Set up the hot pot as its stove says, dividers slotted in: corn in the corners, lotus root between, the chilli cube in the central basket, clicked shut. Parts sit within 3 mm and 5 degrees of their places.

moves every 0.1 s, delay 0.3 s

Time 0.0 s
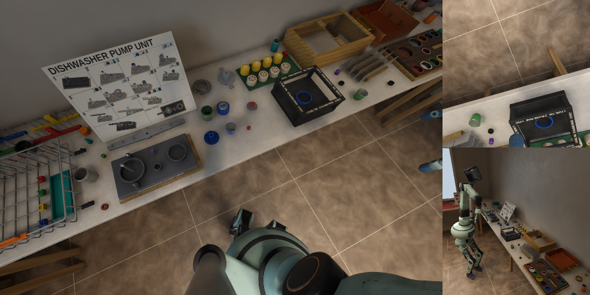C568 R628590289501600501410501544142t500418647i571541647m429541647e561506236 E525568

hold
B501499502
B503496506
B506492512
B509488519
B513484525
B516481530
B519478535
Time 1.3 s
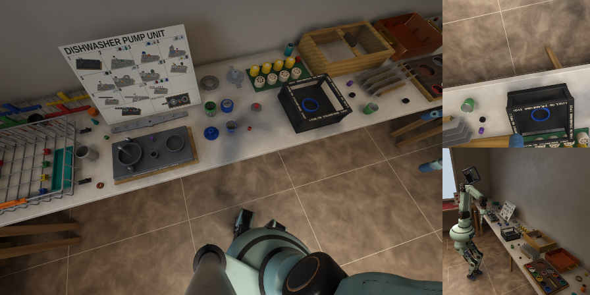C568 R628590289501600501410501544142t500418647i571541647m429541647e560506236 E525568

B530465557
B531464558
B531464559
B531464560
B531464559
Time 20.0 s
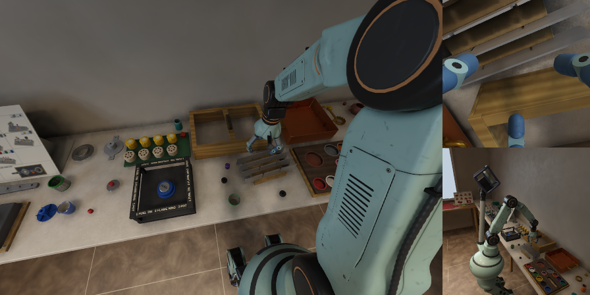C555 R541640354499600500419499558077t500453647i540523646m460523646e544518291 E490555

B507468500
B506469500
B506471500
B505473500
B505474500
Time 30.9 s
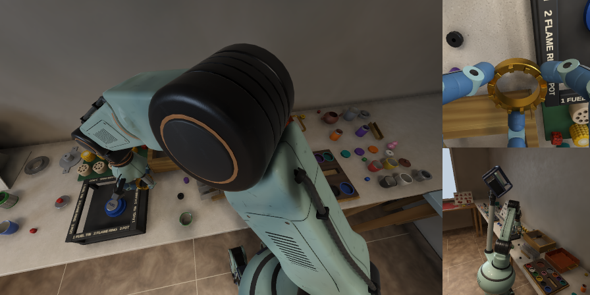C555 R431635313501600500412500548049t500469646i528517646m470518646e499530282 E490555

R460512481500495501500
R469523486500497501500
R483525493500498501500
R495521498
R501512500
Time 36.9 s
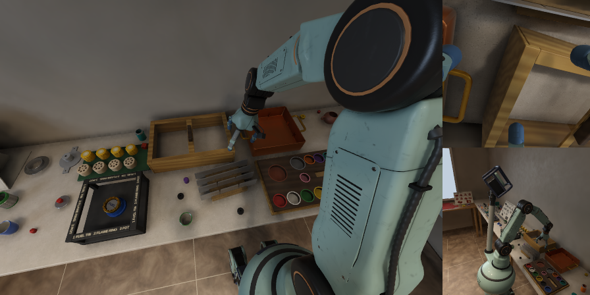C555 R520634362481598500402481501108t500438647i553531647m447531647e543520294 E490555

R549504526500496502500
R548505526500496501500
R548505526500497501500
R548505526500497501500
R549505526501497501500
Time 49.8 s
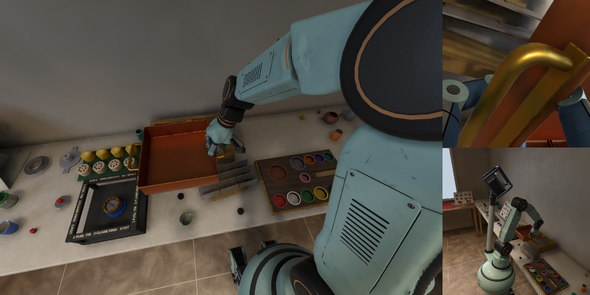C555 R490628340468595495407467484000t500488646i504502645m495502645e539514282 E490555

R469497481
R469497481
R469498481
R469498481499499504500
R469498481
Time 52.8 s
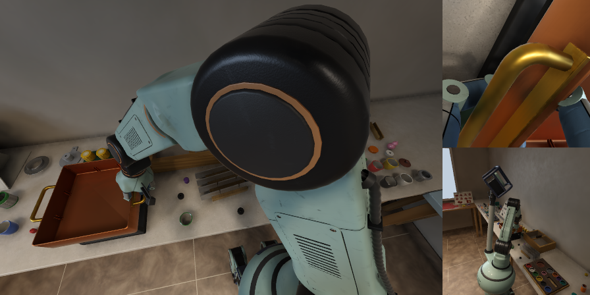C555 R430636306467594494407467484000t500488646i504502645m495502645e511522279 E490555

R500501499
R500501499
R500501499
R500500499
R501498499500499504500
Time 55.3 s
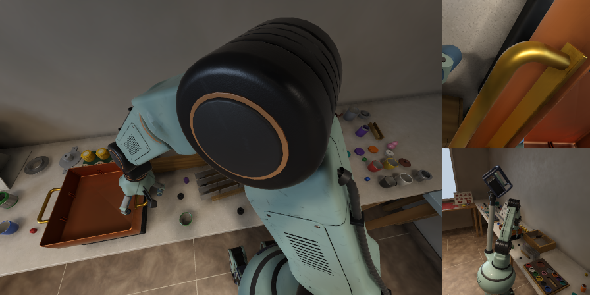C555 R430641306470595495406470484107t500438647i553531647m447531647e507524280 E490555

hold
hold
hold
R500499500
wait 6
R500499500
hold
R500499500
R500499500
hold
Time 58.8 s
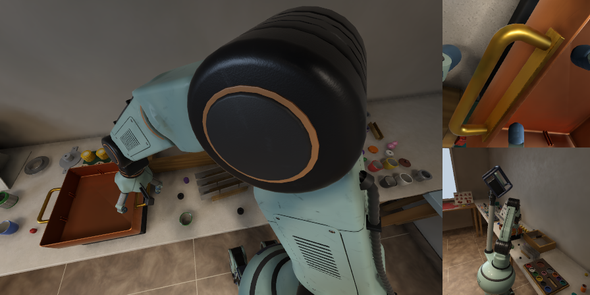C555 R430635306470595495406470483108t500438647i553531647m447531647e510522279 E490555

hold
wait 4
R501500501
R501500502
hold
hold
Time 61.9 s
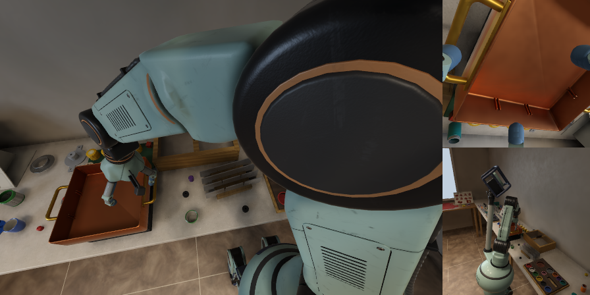C555 R430618306470595495406470484108t500438647i553531647m446531647e517517275 E490555

B494525500
B494528500
B494530499
B494531499
B493533500
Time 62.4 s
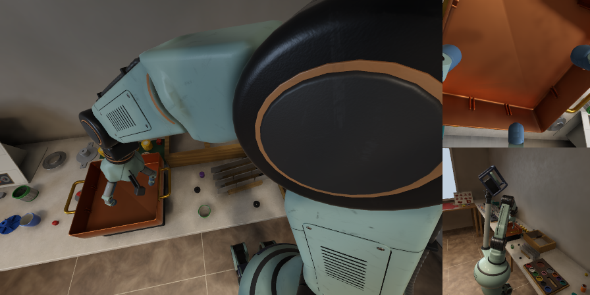C555 R430618306470595495406470484108t500438647i553531647m446531647e517517275 E490555

B492534500
B492535500
B492537500
B492537500
B492538500
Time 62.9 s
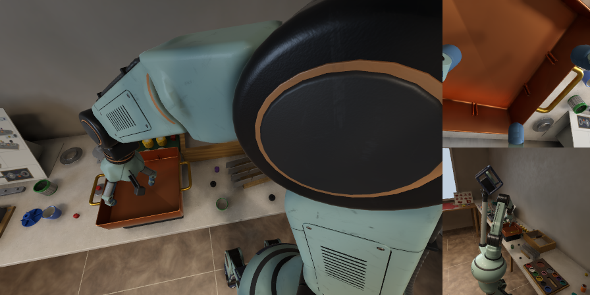C555 R431618306470595495406470484108t500438647i553531647m446531647e517517275 E490555

B492539500
B491539500
B491539500
B492540499
B492540499
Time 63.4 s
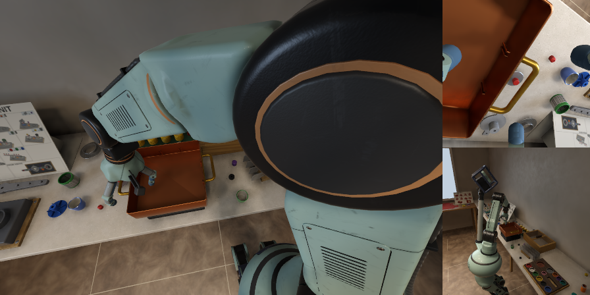C555 R430618306470595495406470484108t500438647i553531647m446531647e517517275 E490555

B491540500
B491539500
B492538500
B492538500
B492537500
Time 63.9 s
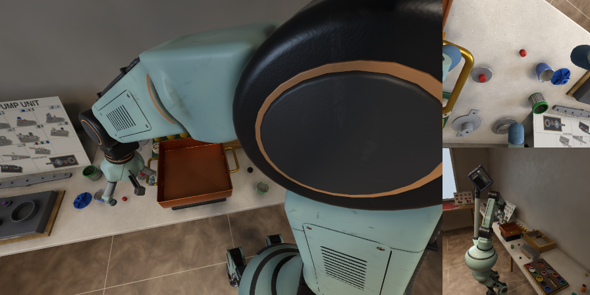C555 R431618306470595495406470484108t500438647i553531647m446531647e517517275 E490555

B492536500
B492535500
B493533500
B493532500
B493531500
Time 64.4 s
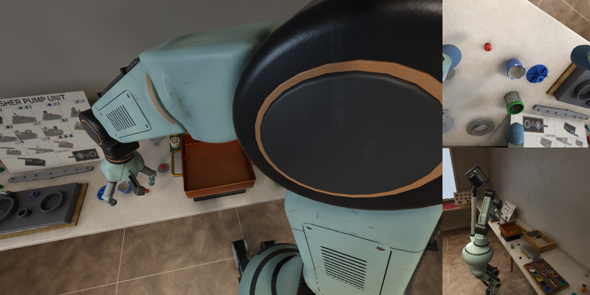C555 R431618306470595495406470484108t500438647i553531647m446531647e517517275 E490555

B494530499
B494527499
B495525500
B495523500
B495521500
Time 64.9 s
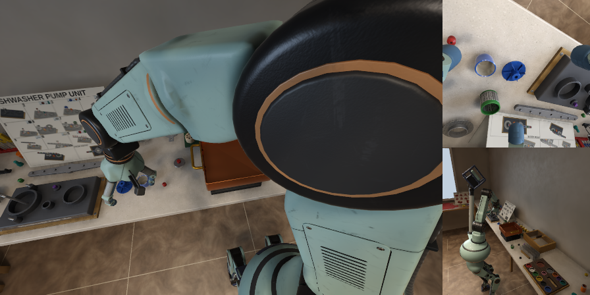C555 R431618306470595495406470483108t500438647i553531647m446531647e517517275 E490555

B496519500
B497517500
B497514500
B497511500
B498509500
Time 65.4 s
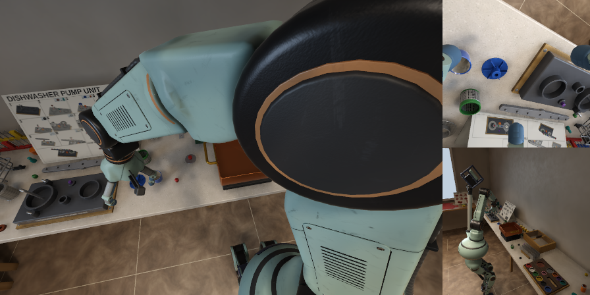C555 R431618306470595495406470483108t500438647i553531647m446531647e517517275 E490555

B499507500
B499504500
hold
hold
hold
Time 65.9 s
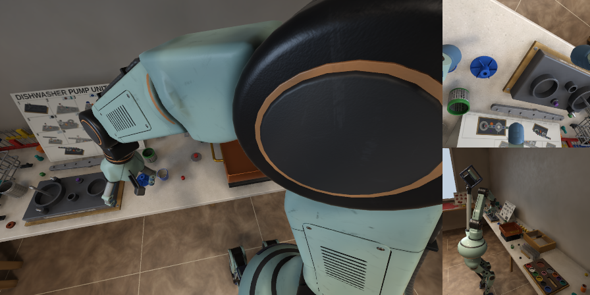C555 R431618306470595495406470483108t500438647i553531647m446531647e517517275 E490555

hold
hold
hold
hold
R511499503500501500500t500513500i490494500m510494500
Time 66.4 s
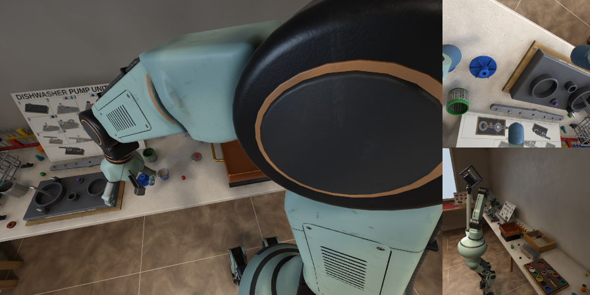C555 R431618306470595495406470484108t500438647i553531647m446531647e517517275 E490555

R523499507500502500500
R536497511500504499500i490494500m510494500
R545497514500505498500t500505500i490494500m510494500
R549497515500506498500i490494500m510494500
R550497516500508498500t500503500i490494500m510494500
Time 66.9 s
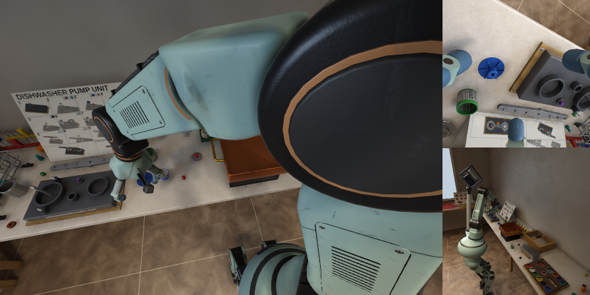C555 R437618308470595495406470486088t500449647i545526647m454526647e521515274 E490555

R551497516500509498500t500511500i490494500m511494500
R550497515500509497500t500512500i489494500m511494500
R551497516500509497500t500512500i489494500m511494500
R551497516500510497500t500513500i489494500m511494500
R551497516500511497500t500513500i490494500m510494500
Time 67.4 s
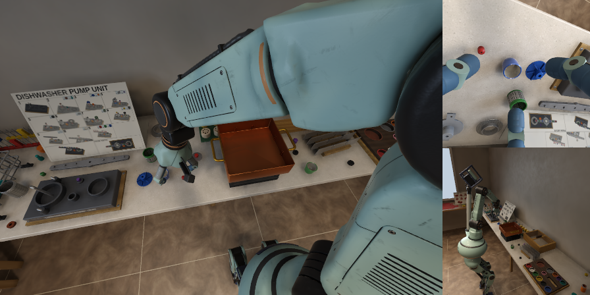C555 R465616316472596499404472499061t500457647i532518647m468518647e536510270 E490555

R550497516500512496500t500513500i495497500m505497500
R549497516500512496500t500506500i496497500m504498500
R550497516500512496500t500506500
R550496516500513497500t500505498i493496497m508496497
R550497516499513497500t500502499i498499499m502499499
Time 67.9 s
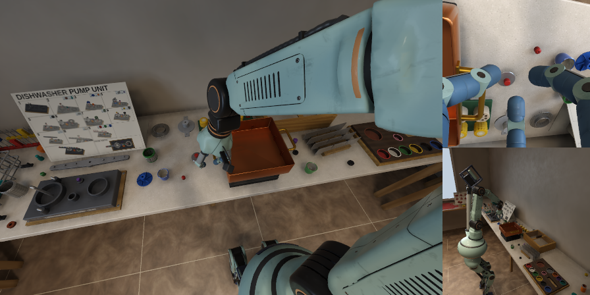C555 R492615325477597504405477518028t500477647i519511647m481511647e546507262 E490555

R550497516499513496500t500501500i500501500m499500500
R550497517499513496500m497501501
R551497517499514496500i502501501
R551497517499514496500
R550498517498514496500
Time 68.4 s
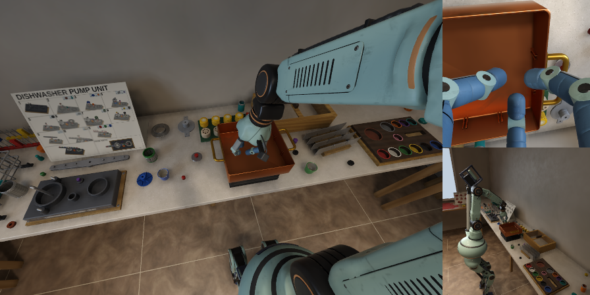C555 R520613333483598507411481541020t500481646i515509646m485509646e549506257 E490555

R550500517498513497500
R551502517498513497500
R551504517498513497500
R550507517499513497500
R550509517499513497500
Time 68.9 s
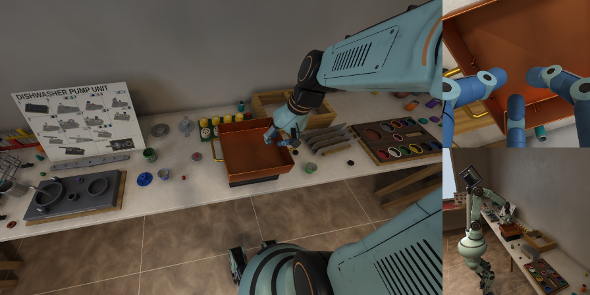C555 R548612342489599507423487563022t500481647i517509647m484509646e549507261 E490555

R549512517498512497500
R549515517498512497500
R549518516498511497500
R548520516498510498500
R547521516499510498500
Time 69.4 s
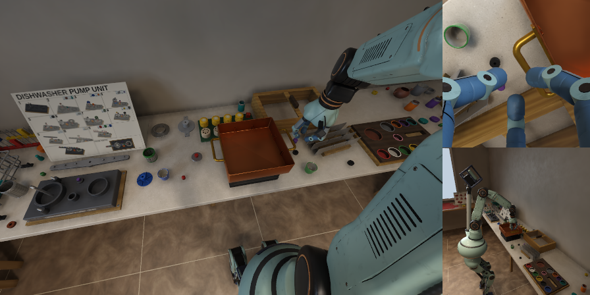C555 R576617350495600506439492579022t500481647i517509647m484509646e554510274 E490555

R547521516499510498500
R547521516499509498500
R547522515499508498500
R546522515499507499500
R546522515499507499500
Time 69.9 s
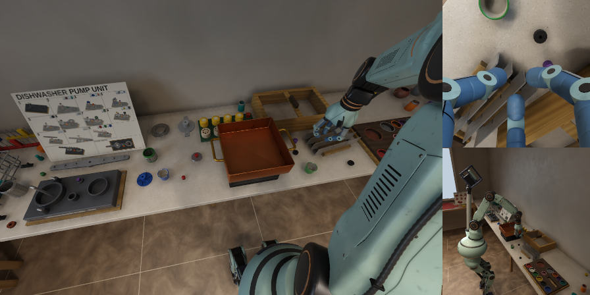C555 R602628358498600503456496589022t500481647i517509647m484509646e565518290 E490555

R545520515499506499500
R541519514499505499500
R532515511
R521510507500502499500
R511505503
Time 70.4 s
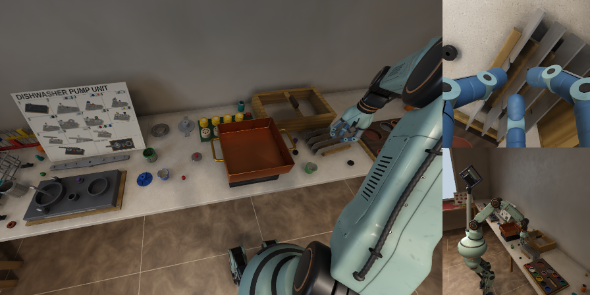C555 R627639366499600500467500594022t500481647i517509647m484509646e581532304 E490555

hold
hold
hold
hold
R501511501
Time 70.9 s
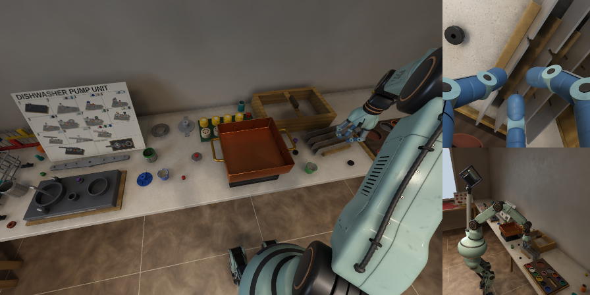C555 R635643368500600500470500595022t500481647i517509647m484509646e588540308 E490555

R503521502
R503525502
R501524501501500499500
R500519500
R500513500
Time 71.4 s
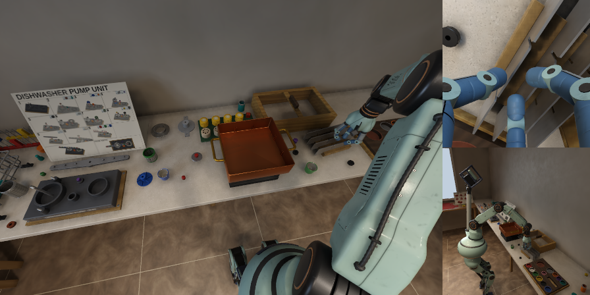C555 R636648369500600500470500595022t500481647i517509647m484509646e589542309 E490555

R500506500
R500502500
hold
hold
Rt500505500i496498500m504498500
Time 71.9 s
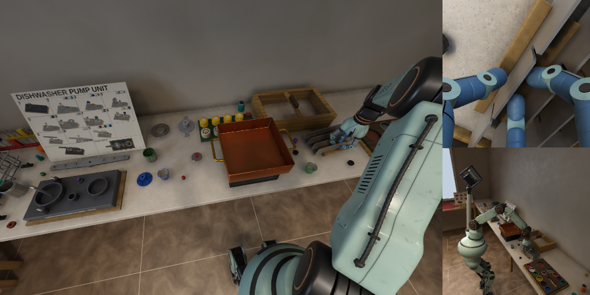C555 R636656369501600501470500595022t500481647i517509647m484509646e590546312 E490555

hold
Rt500505500i496498500m504498500
Rt500505500i495497500m504498500
Rt500505500m504498500
Rt500505500i495497500m504498500
Rt500502500i495497500m505497500
Rt500500499i495497499m501499499
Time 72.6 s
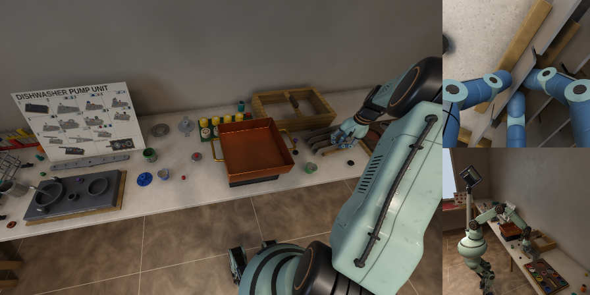C555 R636656369501600501470500595012t500487647i512507647m488507647e590546312 E490555

Ri494496499m500500499
Rt500511495i490494494m510494494
Rt500519491i482489486m519488487
Rt500524486i476485478m526485480
Rm524485481
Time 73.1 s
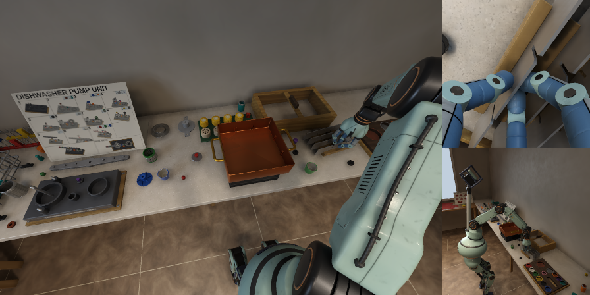C555 R636656369501600501470500595004t500488647i507505647m491506646e590546312 E490555

hold
Ri477485480
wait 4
R500499501
hold
hold
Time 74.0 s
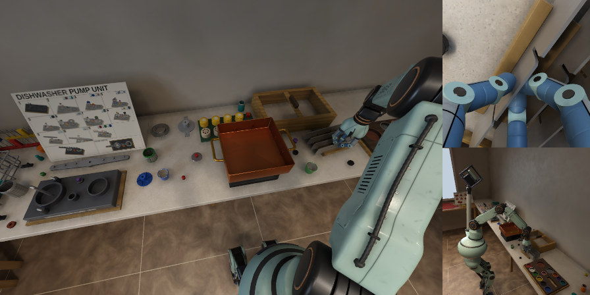C555 R636656369501600501470500595000t500492646i505504646m494504645e590546312 E490555

R500491500
R500481500
R500471500
R498465500
R491458500
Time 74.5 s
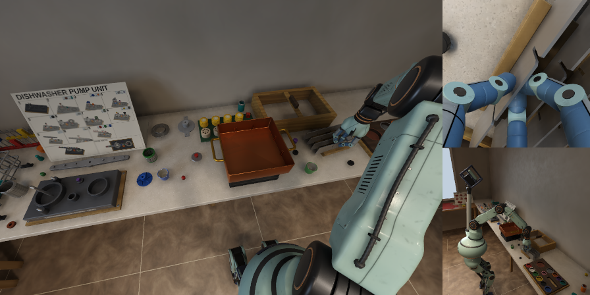C555 R636654369501600500470500595000t500492646i505504646m494504645e590545311 E490555

R481455499
R469459497
R459466496499499500500
R455470496499498501500
R453471497
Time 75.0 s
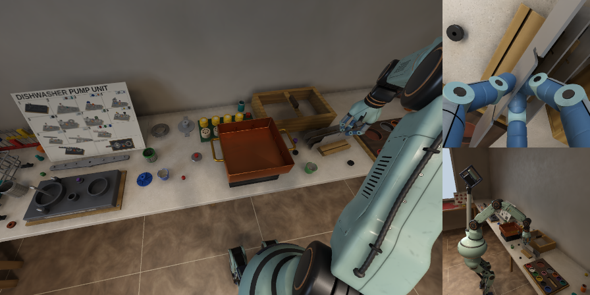C555 R630633369501600501470499595000t500492646i505504646m494504645e584535305 E490555

R453472497500499500500
R454473496500499500500
R452475496500498501500
R451479496
R449484496499498500500
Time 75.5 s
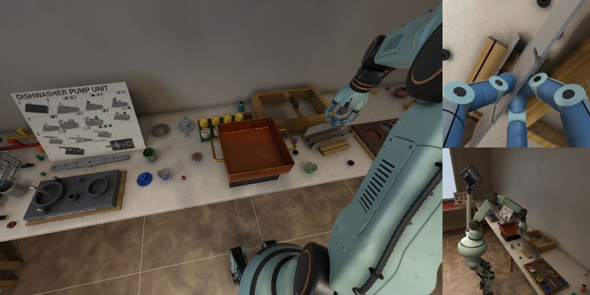C555 R605617367501600501468500595000t500492646i505504646m494504645e569522296 E490555

R448489496499498500500
R447494496500498501500
R447499496500498501500
R447504496
R447508496500499501500
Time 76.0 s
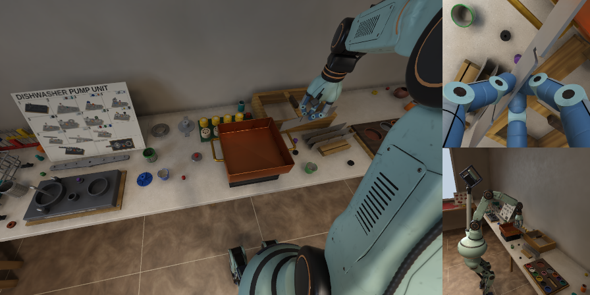C555 R577608365501600501464500593000t500492646i505504646m494504645e557515286 E490555

R447511496500498501500
R448512495
R451512496500499500500
R454512496
R464510497500499501500
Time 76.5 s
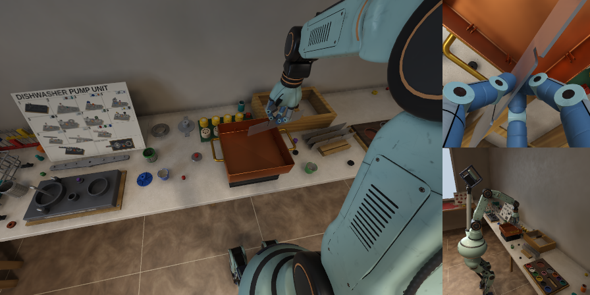C555 R548611363501600501461500592000t500492646i505504646m494504645e549513283 E490555

R476506498
R488502499
R497500500
hold
hold
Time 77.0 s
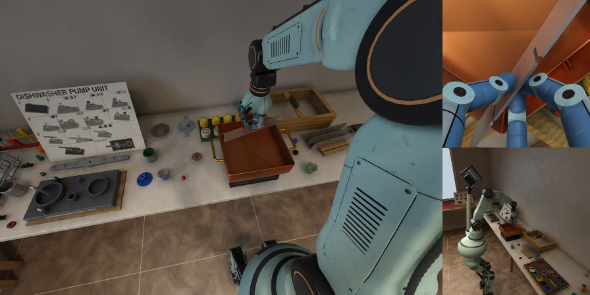C555 R528617361501600501460500592000t500492646i505504646m494504645e543515285 E490555

hold
hold
R501504501499500499500
R502508502498500499500
R501509501
R500509500500501500500
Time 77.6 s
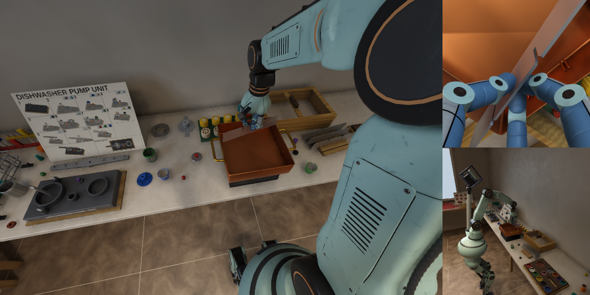C555 R528617361500600501460500592000t500492646i505504646m494504645e543515285 E490555

R500509500500507500500
R500508500500513500500
R500507500500515500500
R500507500500513500500
R500508500500507500500
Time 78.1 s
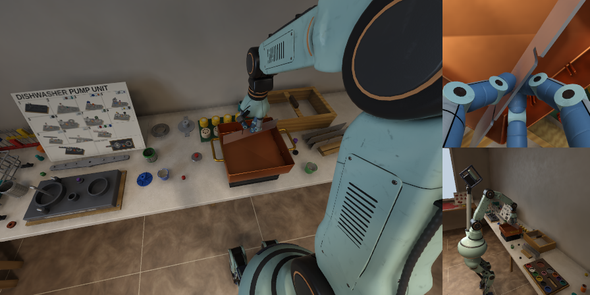C555 R529622362501600499464502593000t500492646i505504646m494504645e543516288 E490555

R500509500
R500509500
R500508500
R500508500
R500509500
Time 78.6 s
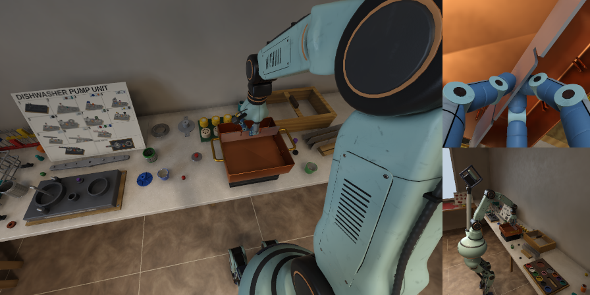C555 R529626362501600498482502598000t500492646i505504646m494504645e542518291 E490555

R500512500
R500513500
R500512499
R500509499
hold
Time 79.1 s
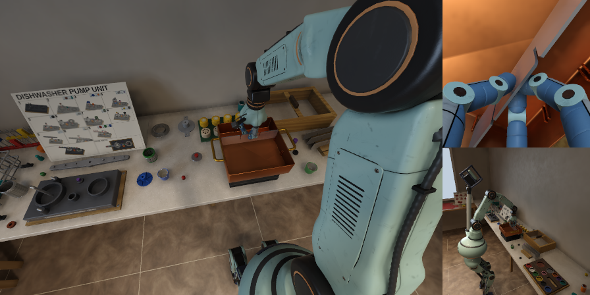C555 R529632362501600498481502598000t500492646i505504646m494504645e542519293 E490555

R500501500
hold
hold
Rt500511494i487492491m512492492
Rt500499500i499500500m501500500
Rt500498500i502501500m498501500
